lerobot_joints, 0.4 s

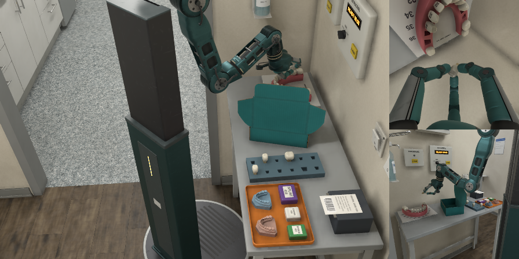R joints 15 7 113 -2 -107 -22, 531 -92 186, 79 0 -61, 60 15 78, 16, tips 0 -17 151, 14 8 152, -14 8 152. Torso joints 818. Base. Camera -745 -1003 1135, 48 61 -63, 74 -67 -7
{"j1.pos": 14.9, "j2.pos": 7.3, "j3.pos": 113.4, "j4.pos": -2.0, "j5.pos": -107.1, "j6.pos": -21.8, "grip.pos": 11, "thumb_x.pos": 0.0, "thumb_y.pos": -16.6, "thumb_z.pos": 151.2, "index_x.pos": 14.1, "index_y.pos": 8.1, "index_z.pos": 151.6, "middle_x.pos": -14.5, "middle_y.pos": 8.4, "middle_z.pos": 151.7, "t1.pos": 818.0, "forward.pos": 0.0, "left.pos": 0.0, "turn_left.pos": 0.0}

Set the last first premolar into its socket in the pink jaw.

{"j1.pos": 10.7, "j2.pos": 10.3, "j3.pos": 105.9, "j4.pos": -11.5, "j5.pos": -95.4, "j6.pos": -58.0, "grip.pos": 1, "thumb_x.pos": 0.0, "thumb_y.pos": -2.7, "thumb_z.pos": 144.0, "index_x.pos": -4.3, "index_y.pos": -2.5, "index_z.pos": 140.2, "middle_x.pos": 3.3, "middle_y.pos": -2.0, "middle_z.pos": 141.0, "t1.pos": 818.0, "forward.pos": -0.3, "left.pos": 0.0, "turn_left.pos": 0.0}
